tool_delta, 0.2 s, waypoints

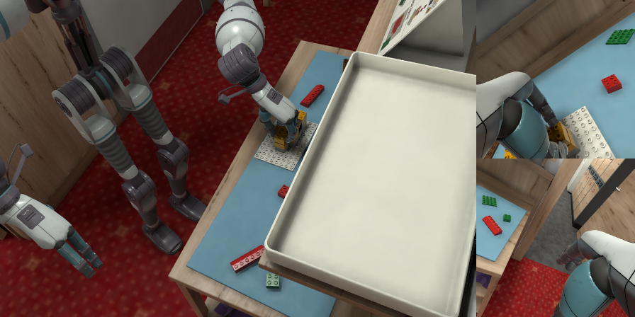R -463 847 413, 1 100 0, 79 -1 -61, 119, tips 21 -14 152, 30 130 154, 6 130 155. L 5 1015 817, 3 100 -1, -89 3 46, 13, tips 21 -34 153, 23 -80 155, 9 -56 79. Base. Camera 1096, -10 80 59, 99 12 0

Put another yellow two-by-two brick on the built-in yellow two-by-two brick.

R500500500t500500500i500500500 L500500503500500500487t502481494i503520494m500501501 B500500500
